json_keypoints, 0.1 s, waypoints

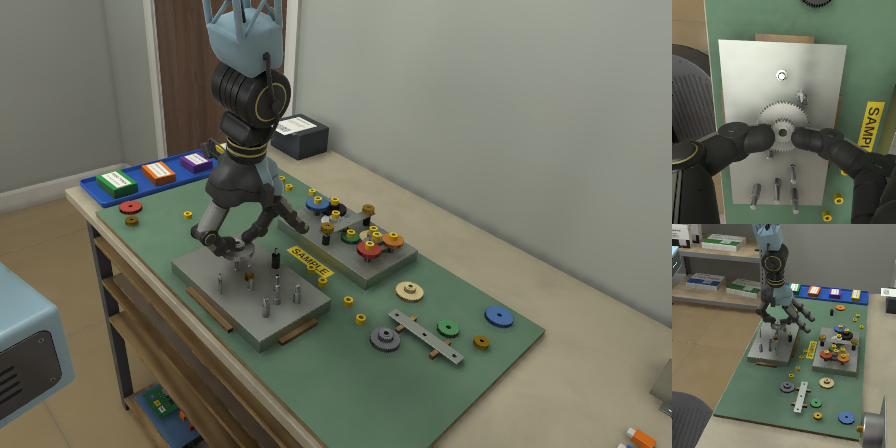R 559 76 92, 3 11 -99, 98 -18 0, 15, tips 0 -21 158, 30 125 157, 0 17 160, -30 118 163. Camera 47 -420 596, 72 44 -54, 57 -82 10
{"arm": {"points": [556.0, 62.8, 210.8, 542.0, 79.6, 91.5, 576.1, 73.2, 91.7], "thumb": [0.0, -20.8, 158.0], "index": [30.3, 125.0, 156.6], "middle": [0.0, 17.1, 160.0], "ring": [-30.3, 117.9, 163.0]}}

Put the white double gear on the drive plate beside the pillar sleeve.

{"arm": {"points": [556.6, 62.4, 209.2, 549.0, 78.1, 90.0, 569.6, 74.1, 90.0], "thumb": [0.0, -15.6, 155.3], "index": [30.3, 125.0, 156.7], "middle": [0.0, 9.1, 156.2], "ring": [-30.3, 121.1, 160.0]}}
